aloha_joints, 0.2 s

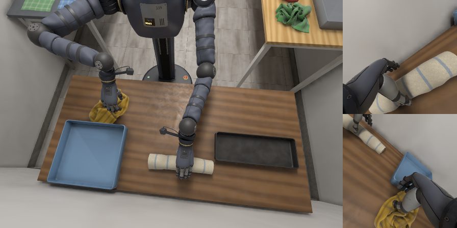R joints 93 49 -94 120 -122 80 -102, 517 -166 142, -5 0 -100, 100 -6 -5, 36, tips 15 21 125, 21 72 125, 4 73 125, -12 73 122, -27 75 109. L joints 58 8 -31 52 16 -54 19, 794 141 64, 22 -1 -97, -97 7 -22, 96, tips 15 9 123, 21 -104 125, 4 -103 125, -12 -104 122, -28 -102 103. Torso joints 692. Base. Camera 815 125 877, -32 -4 -95, -4 100 -3
[1.008, 0.132, -0.547, 0.906, 0.285, -0.947, 0.323, 1.00, 0.015, 0.009, 0.123, 0.021, -0.104, 0.125, 0.004, -0.103, 0.125, -0.012, -0.104, 0.122, -0.028, -0.102, 0.103, 1.623, 0.853, -1.633, 2.092, -2.131, 1.392, -1.775, 0.38, 0.015, 0.021, 0.125, 0.021, 0.072, 0.125, 0.004, 0.073, 0.125, -0.012, 0.073, 0.122, -0.027, 0.075, 0.109, 0.692, 0.000, 0.000, 0.000]

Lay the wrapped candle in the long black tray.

[1.004, 0.114, -0.547, 0.830, 0.282, -0.888, 0.316, 1.00, 0.015, 0.009, 0.123, 0.021, -0.103, 0.125, 0.004, -0.103, 0.125, -0.012, -0.104, 0.122, -0.028, -0.102, 0.103, 1.623, 0.853, -1.633, 2.092, -2.131, 1.392, -1.775, 0.38, 0.015, 0.022, 0.124, 0.021, 0.073, 0.125, 0.004, 0.072, 0.125, -0.012, 0.073, 0.122, -0.027, 0.075, 0.109, 0.692, 0.000, 0.000, 0.000]
